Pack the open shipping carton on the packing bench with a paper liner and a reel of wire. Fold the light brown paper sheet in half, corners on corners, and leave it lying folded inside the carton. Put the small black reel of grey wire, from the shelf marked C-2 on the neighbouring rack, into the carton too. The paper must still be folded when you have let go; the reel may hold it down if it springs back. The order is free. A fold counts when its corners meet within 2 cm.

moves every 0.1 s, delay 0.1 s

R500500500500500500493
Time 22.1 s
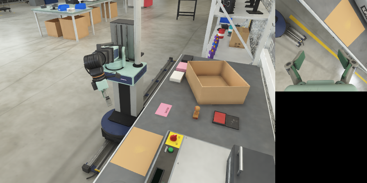C533 R461647447523597490533482407096e448599477

R508503491500504496500
R520508477499511490487
R531513463500517485500
R538515455501521481494
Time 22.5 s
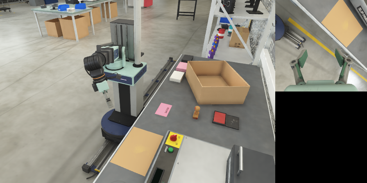C533 R464648444528595488527480406083e448600475

R541516452502524479500
R542515451503525477493
R542515451505526476500
R541515450506527475494
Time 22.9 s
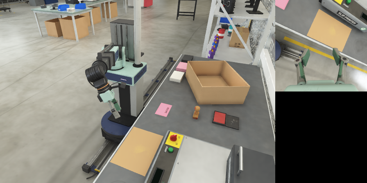C533 R476653429544588481499480402070e451607465

R541515450508527474500
R540515451509528473500
R532512460509523477500
R520508475
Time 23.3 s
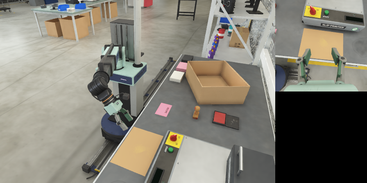C533 R489657414560576473467493406064e454616455

R509503488503507492500
hold
hold
hold
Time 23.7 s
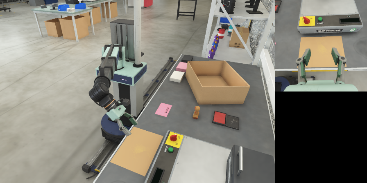C533 R492659409564571471458500409065e455621451

R500502500500500502500
R504510499505500511500
R509520497510500521500
R513528496514501530500
R514532495515501534500
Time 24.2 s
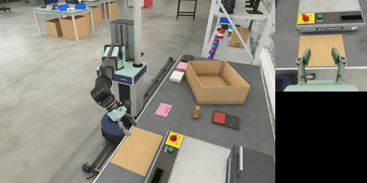C533 R493661409558577473458500409064e459620449

R513533495516501536500
R513533495516500536500
R512533496515500534500
R510535497513500529500
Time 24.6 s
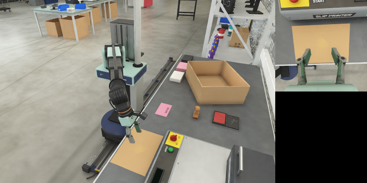C533 R497671408526596488458500409064e478620439

R507538498509501520500
R504539499
R502530500
hold
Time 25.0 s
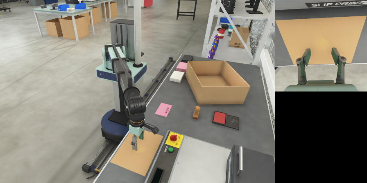C533 R500683407501600499457500410064e493627431

hold
hold
hold
hold
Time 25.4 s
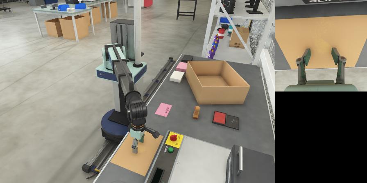C533 R500687407500600500457500410065e494631431

R500501500
R500504500
R500506500
R500507500
R500508500
R500500500
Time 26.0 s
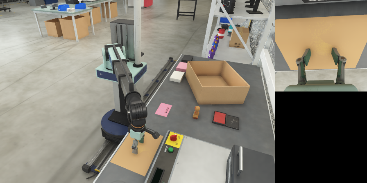C533 R500688407500600500457500410065e494632431

hold
hold
hold
hold
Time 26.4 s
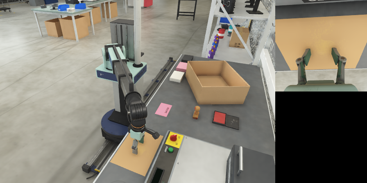C533 R500688407500600500457500410065e494632431

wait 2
R497501501500494500500
R492503503500486500500
R488504505500479501500
R486503506500475501500
R485503507500473501500
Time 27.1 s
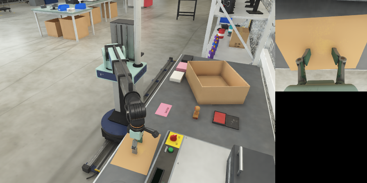C533 R499688407500600500467500406065e493632432

R485503507500473500497
R485503507500473500508
R485503507500473500500
R486503506500473500500
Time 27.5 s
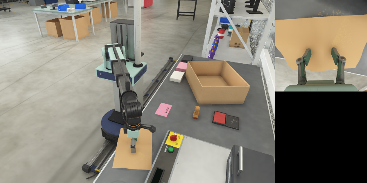C533 R494688410500600500494500400063e489632434

R488503506500473500500
R490503505500473500500
R492503504500473500500
R494502503500473500500
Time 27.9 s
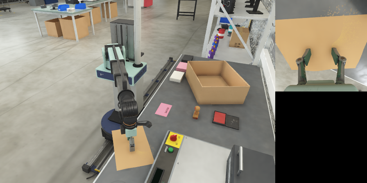C533 R490688411500600500522500403064e485632436

R495503502500473500500
R498503501499473500500
R500503500499473500500
R503503498499472500500
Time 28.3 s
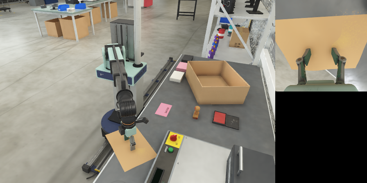C533 R489688412500600500549500413064e484632437

R504503497500472500500
R504503497500472500500
R505503497500473500500
R505503498500473500500
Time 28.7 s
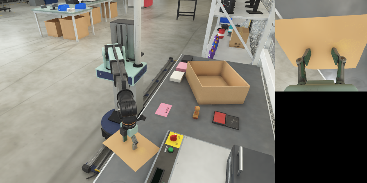C533 R489688412500600500572500430064e485632436

R505503498500473500500
R504503498500478500500
hold
hold
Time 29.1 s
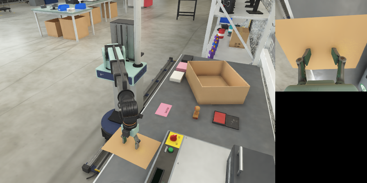C533 R490688411500600500588500452064e486632436

hold
hold
hold
R497482501
R492465504
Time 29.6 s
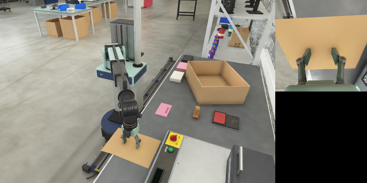C533 R491688411500600500590500457064e486632435

R480451510
R469449516
R459453520
R455457522
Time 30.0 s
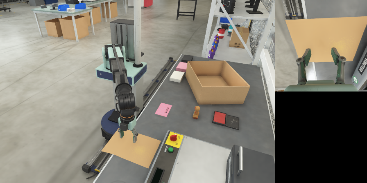C533 R486677413500600500591500457063e482622438

R465469517
R479483510500500500500
hold
hold
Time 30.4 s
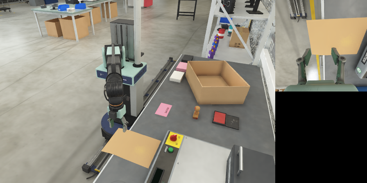C533 R475666419500600500591500457063e472613443

hold
R499500500
hold
hold
R486510506490496484497
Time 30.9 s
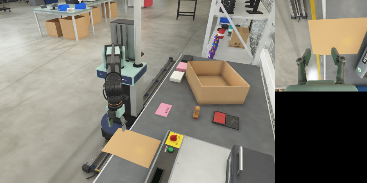C533 R474665419500600500591500457063e471612444

R472518512480493469496
R458525519472490456500
R454526522468489450497
R454525522466489448500
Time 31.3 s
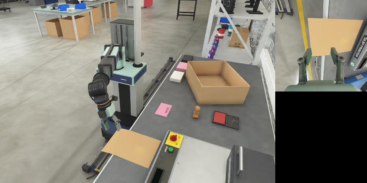C533 R466671423530594484588466467058e454618454

R453524521466490447500
R458525518469493448500
R466527514474496449500
R481532507484501451500
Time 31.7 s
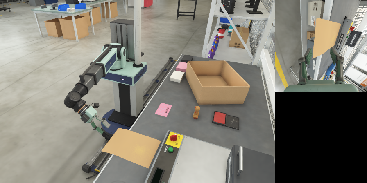C533 R453679429576554464556418496057e420643472

R496535500494504453500
R510533494501504461500
R519527490504503470500
R527518487503502481500
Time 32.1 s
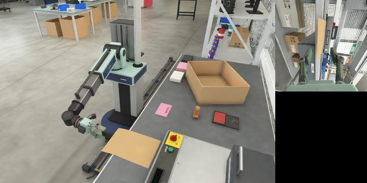C533 R452689429590510459512401503057e408674476

R531510485
R534505484
R533502485
R525501489
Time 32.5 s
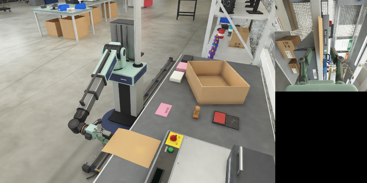C533 R461693425591500458500400500057e415685472

hold
hold
hold
hold
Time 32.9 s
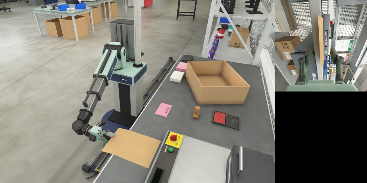C533 R466693422590500457500400500057e420685470

hold
R500495500500500500460
R500492500500500500460
R500491500500500500460
R500495500500500500460
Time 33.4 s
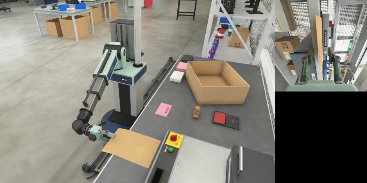C533 R466692422590500457500400500032e420684470

R500498500500500500480
hold
hold
hold
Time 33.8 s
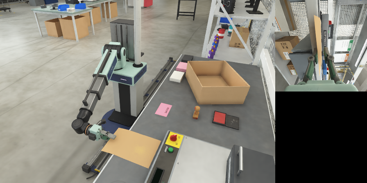C533 R466691422590500457500400500017e420683470

hold
hold
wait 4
R500497500e501496499
R500491500e500491500
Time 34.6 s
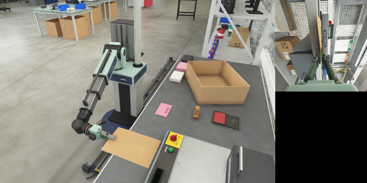C533 R466691422590500457500400500001e420683470

R500483500e500483500
R500475500e500475500
R500468500e500468500
R500464500e500464500
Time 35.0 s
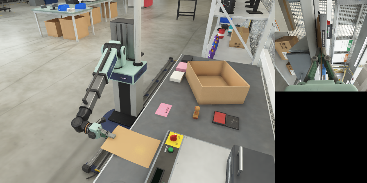C533 R466687422590500457500400500001e420679470

R500464500e500464500
R500465500e500465500
R500467500e500467500
R500467500e500467500
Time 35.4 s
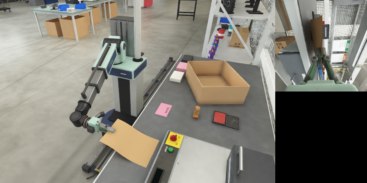C533 R466676422590500457500400500001e420668470

R500468500e500468500
R500467500e500467500
R500468500e500468500
R500469500e500468500
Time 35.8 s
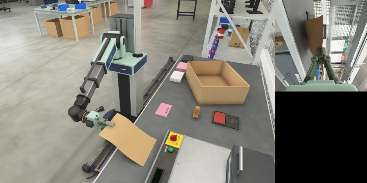C533 R466666422590500457500400500001e420658470

R500468500e500468500
R500468500e500468500
R500471500e500470500
R500476500e500475500
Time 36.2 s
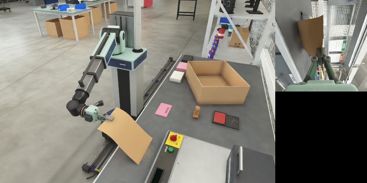C533 R466656422590500457500400500001e420648470

R500484500
hold
hold
hold
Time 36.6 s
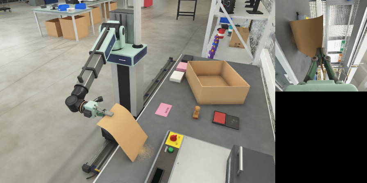C533 R466650422590500457500400500001e420642470

hold
R505482492501494507500
R511465483502489515500
R515449476503484521500
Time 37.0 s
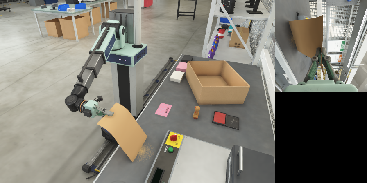C533 R467647422591502460503400500001e420641469

R517443473504483524500
R517441473503482524500
R516441473503482525500
R516441472503482525500
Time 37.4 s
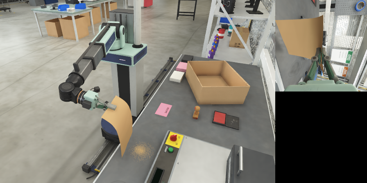C533 R472630414594527477527404499001e423616453

R516441472503482525500
R516440472503482525500
R516440472504482524500
R515440472504482524500
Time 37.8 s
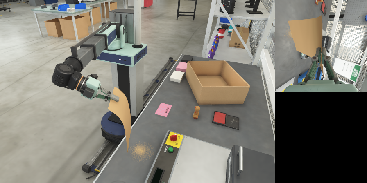C533 R477612405586552496552415504001e430588434

R515443474504483523500
R511457481502488517500
R507474489501493510500
hold
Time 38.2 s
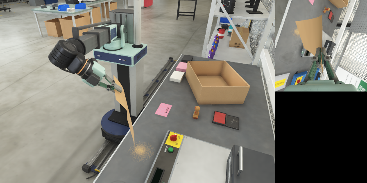C533 R481596397571569511568428511001e441563416

hold
hold
hold
hold
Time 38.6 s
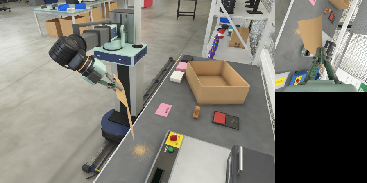C533 R481595397570571513570429512001e443559414

B500500501
B502500505
B504500513
B507500521
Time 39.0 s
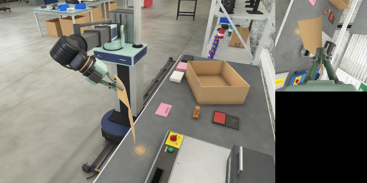C533 R483595397570571513569429513001e444559414

B510500529
B513499536
B516499544
R499500500 B519499550
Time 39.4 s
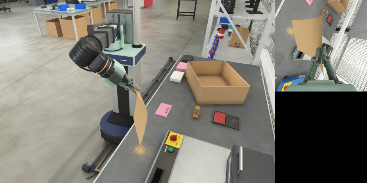C533 R501595396568571519568429519001e458559410

B521498557
B524496562
B526494568
B528493573
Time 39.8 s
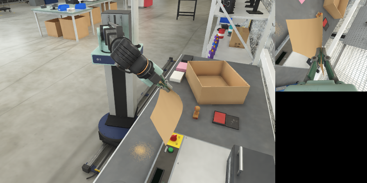C533 R532595398564571530564429530001e486559405

B530491577
B532488580
B533486583
B533484586
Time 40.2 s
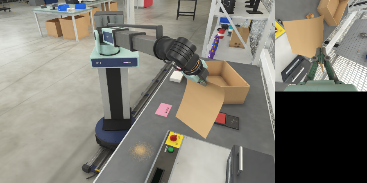C533 R570595409555571544556429544001e524559406

B532481588
B531479588
B530477588
B529475587
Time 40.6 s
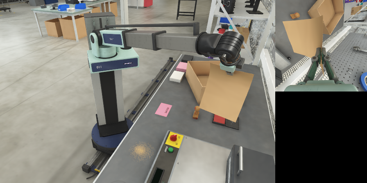C533 R606595432543571556543429556001e561559417

B527474586
B524474584
B520474581
B517474577
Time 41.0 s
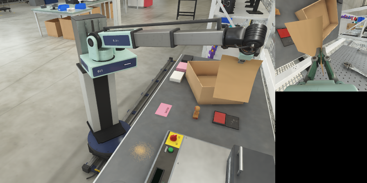C533 R630595463527571565528429565001e591559438

B515475573
B513476569
B511478564
B508481558
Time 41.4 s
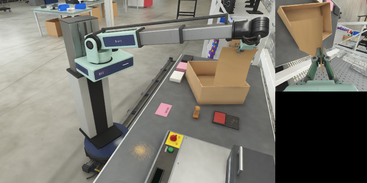C533 R641595496513571569514429569001e610559463

B506483551
B505485544
B503487537
B502490529
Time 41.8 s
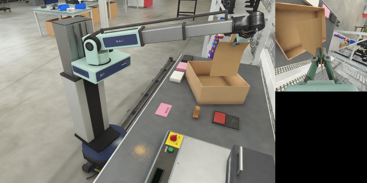C533 R644595520503571571504429571001e618559484

B502493522
B501496514
B500498507
hold
